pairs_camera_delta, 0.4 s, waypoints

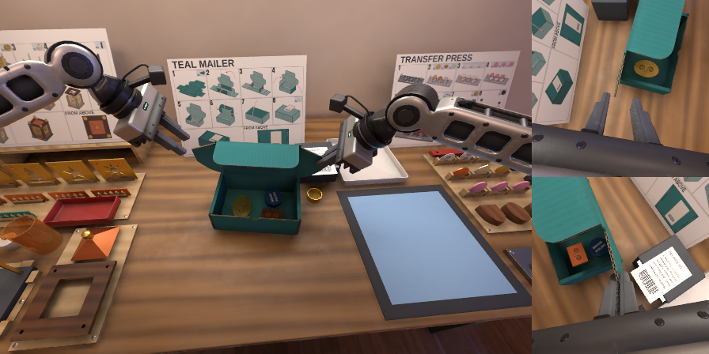R 134 -36 512, -45 35 82, 26 -83 50, 2. L -189 -77 486, 48 44 76, 0 87 -50, 30. Base. Head 3 48. Camera 1336, 0 -67 -74

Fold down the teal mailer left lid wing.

R: position x=+1 y=+1 z=+2 rotation rx=+0.0 ry=+0.1 rz=+0.0 grip=-2 | L: position x=-7 y=+2 z=+4 rotation rx=+0.0 ry=+0.0 rz=-0.1 | base forward=-1 left=+0 turn_left=+0.0 | head pan=+0.1 tilt=+0.0
